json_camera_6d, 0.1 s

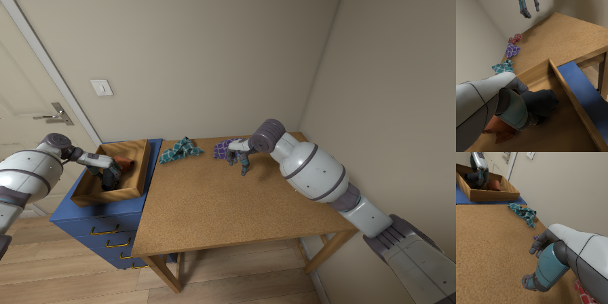R 43 62 739, 1 75 66, -57 -54 62, 56, tips 21 20 153, 30 96 155, 6 96 155. L -580 130 846, -1 75 66, -93 24 -29, 13, tips 21 -43 154, 30 -80 155, 6 -74 154. Base. Head -6 41. Camera 1507, 0 -75 -66
{"right": {"position": [0.043, 0.062, 0.739], "rotation": [-0.822, 0.381, -0.424, -0.569, -0.541, 0.619], "gripper": 0.056, "thumb": [0.021, 0.020, 0.153], "index": [0.030, 0.096, 0.155], "middle": [0.006, 0.096, 0.155]}, "left": {"position": [-0.580, 0.130, 0.846], "rotation": [0.374, 0.612, -0.696, -0.927, 0.237, -0.289], "gripper": 0.013, "thumb": [0.021, -0.043, 0.154], "index": [0.030, -0.080, 0.155], "middle": [0.006, -0.074, 0.154]}, "base": [0.000, 0.000, 0.000], "head": [-0.101, 0.720]}

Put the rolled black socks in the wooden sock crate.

{"right": {"position": [0.043, 0.062, 0.739], "rotation": [-0.822, 0.380, -0.424, -0.569, -0.541, 0.619], "gripper": 0.056, "thumb": [0.021, 0.020, 0.153], "index": [0.030, 0.096, 0.155], "middle": [0.006, 0.097, 0.155]}, "left": {"position": [-0.577, 0.133, 0.850], "rotation": [0.374, 0.613, -0.696, -0.927, 0.237, -0.290], "gripper": 0.011, "thumb": [0.021, -0.044, 0.153], "index": [0.030, -0.079, 0.154], "middle": [0.006, -0.073, 0.154]}, "base": [0.000, 0.000, 0.000], "head": [-0.102, 0.720]}
